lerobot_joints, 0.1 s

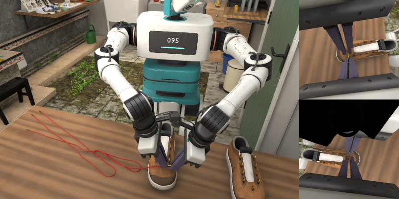R joints 90 1 -94 36 -67 86 -55, 573 9 97, -17 30 -94, 99 1 -17, 10. L joints 92 14 -104 51 -57 77 124, 567 47 76, -16 -35 -92, -98 -1 17, 4. Torso joints 319. Base. Camera 1118 31 695, -83 -11 -54, -14 99 1
{"right_j1.pos": 89.9, "right_j2.pos": 0.6, "right_j3.pos": -93.8, "right_j4.pos": 36.2, "right_j5.pos": -67.1, "right_j6.pos": 85.8, "right_j7.pos": -54.8, "right_grip.pos": 8, "left_j1.pos": 92.0, "left_j2.pos": 13.9, "left_j3.pos": -104.0, "left_j4.pos": 50.7, "left_j5.pos": -56.9, "left_j6.pos": 77.1, "left_j7.pos": 123.6, "left_grip.pos": 3, "t1.pos": 318.6, "forward.pos": 0.0, "left.pos": 0.0, "turn_left.pos": 0.0}

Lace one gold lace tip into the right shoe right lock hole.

{"right_j1.pos": 89.0, "right_j2.pos": -0.1, "right_j3.pos": -93.7, "right_j4.pos": 35.8, "right_j5.pos": -67.2, "right_j6.pos": 84.6, "right_j7.pos": -54.9, "right_grip.pos": 8, "left_j1.pos": 90.4, "left_j2.pos": 18.6, "left_j3.pos": -101.4, "left_j4.pos": 53.1, "left_j5.pos": -54.8, "left_j6.pos": 74.9, "left_j7.pos": 120.8, "left_grip.pos": 0, "t1.pos": 318.6, "forward.pos": -0.1, "left.pos": 0.0, "turn_left.pos": 0.0}
